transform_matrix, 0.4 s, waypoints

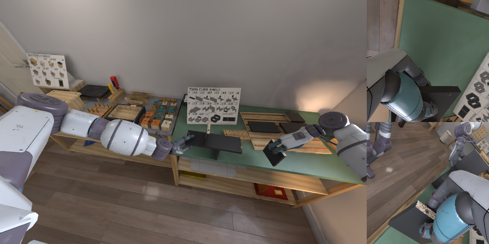R 585 -441 159, 16 5 -99, -26 97 1, 10, tips 22 42 153, 30 71 154, 6 72 154. L 613 43 119, 74 -68 0, 0 0 100, 10, tips 22 -38 154, 29 -68 153, 6 -69 153. Base. Camera 130 13 755, 70 12 -71, 17 -99 0
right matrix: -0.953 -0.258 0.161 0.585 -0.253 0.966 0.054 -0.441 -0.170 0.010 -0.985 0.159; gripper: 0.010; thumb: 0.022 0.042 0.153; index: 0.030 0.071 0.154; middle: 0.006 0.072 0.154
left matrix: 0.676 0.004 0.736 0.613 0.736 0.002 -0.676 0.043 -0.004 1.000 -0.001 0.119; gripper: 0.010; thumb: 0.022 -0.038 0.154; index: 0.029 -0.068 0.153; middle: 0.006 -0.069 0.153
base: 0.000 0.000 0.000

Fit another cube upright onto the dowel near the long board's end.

right matrix: -0.982 -0.080 0.173 0.598 -0.077 0.997 0.021 -0.321 -0.174 0.007 -0.985 0.251; gripper: 0.000; thumb: 0.024 0.058 0.147; index: 0.030 0.059 0.150; middle: 0.007 0.067 0.152
left matrix: 0.677 0.004 0.736 0.613 0.736 0.001 -0.677 0.043 -0.004 1.000 -0.002 0.119; gripper: 0.000; thumb: 0.023 -0.053 0.150; index: 0.030 -0.059 0.149; middle: 0.006 -0.063 0.150
